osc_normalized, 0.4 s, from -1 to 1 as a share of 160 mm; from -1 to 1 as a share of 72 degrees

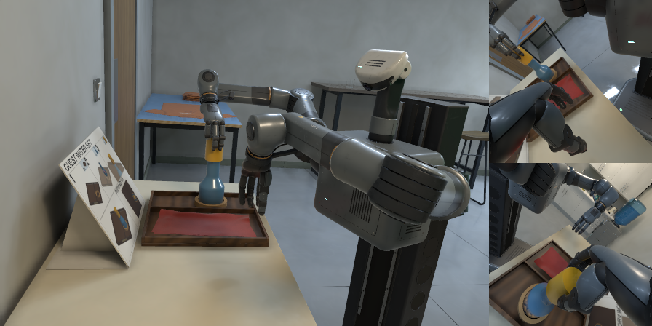R 292 -470 231, 0 0 -100, 23 97 0, 49, tips 16 13 124, 26 78 125, 6 79 125, -13 42 56. L 346 -91 169, 6 17 -98, 35 92 18, 73, tips 17 -2 124, 28 -91 125, 6 -92 124, -17 -91 121. Base. Camera 850 667 543, -49 -82 -28, -87 49 9

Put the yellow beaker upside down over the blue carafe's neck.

[-0.004, 0.000, -0.205, 0.000, 0.000, 0.000, 0.27, 0.000, 0.000, 0.000, 0.000, 0.000, 0.000, 0.000, 0.000, 0.000, 0.000, 0.000, 0.000, 0.000, 0.000, 0.000, 0.000, 0.000, 0.000, -0.51, 0.000, 0.000, 0.000, 0.000, 0.000, 0.000, 0.000, 0.000, 0.000, 0.000, 0.000, 0.000, 0.000, 0.000, 0.000]
